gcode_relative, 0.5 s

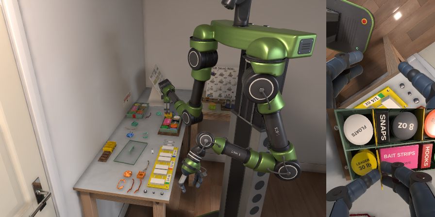R 116 -645 85, 1 12 -99, 51 85 11, 0, tips 0 -8 144, 12 6 146, -12 6 146. L 302 139 98, 0 0 -100, 97 25 0, 52, tips 0 35 145, 12 -34 147, -12 -34 147. Base. Camera 701 913 893, -30 -86 -42, -94 33 -1

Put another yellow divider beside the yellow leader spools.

T1 G91 G1 X-0.5 Y2.1 Z-5.9 A0.4 B-0.5 C-0.9 S0.0
T2 G91 G1 X0.0 Y0.0 Z0.0 A0.0 B0.0 C0.0 S52.6
